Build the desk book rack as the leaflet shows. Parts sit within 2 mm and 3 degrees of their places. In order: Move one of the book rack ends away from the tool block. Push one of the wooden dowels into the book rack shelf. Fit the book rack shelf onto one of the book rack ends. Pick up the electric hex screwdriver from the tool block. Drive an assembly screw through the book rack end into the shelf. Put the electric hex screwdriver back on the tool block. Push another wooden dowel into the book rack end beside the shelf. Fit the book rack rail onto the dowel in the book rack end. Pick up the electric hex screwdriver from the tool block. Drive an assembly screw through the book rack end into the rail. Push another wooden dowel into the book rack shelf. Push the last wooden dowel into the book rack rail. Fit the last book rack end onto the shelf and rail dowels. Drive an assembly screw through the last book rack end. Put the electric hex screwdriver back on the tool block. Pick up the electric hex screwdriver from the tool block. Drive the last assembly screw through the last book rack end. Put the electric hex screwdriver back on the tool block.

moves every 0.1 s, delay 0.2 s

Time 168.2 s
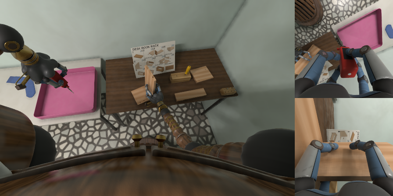C565 R505741385456500590564429531056t500462678i538500679m500538679r462500679e566674248 L378639338490599509412495453029t500521677i512485671m475473676r465513680e325563247

R519499462 Lt502467475
R518499462500500500500t500499500i502500499m500502500r499500500 Lt502467475
R516496467494500498500t500493500i508500499m500507500r493500500 Lt502467475
R512493474486501496500t500488500i513500500m500512500r488500500 Lt502467475
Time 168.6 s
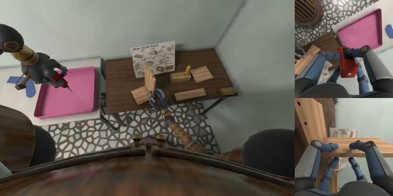C565 R513741369457501590564429531057t500462678i538500679m500538679r462500679e580672236 L378639339490599509412495453029t500521677i512485671m475473676r465513680e325563248

R508492480483501495500t500484500i516500500m500516500r484500500 Lt502467475
R505492485485501496500t500483500i517500500m500518500r482500500 Lt502467476
R503493489487501497500t500483500i518500500m500518500r482500500 Lt502467476
R502494491487500497500t500483500i518500500m500518500r482500500 Lt502467475
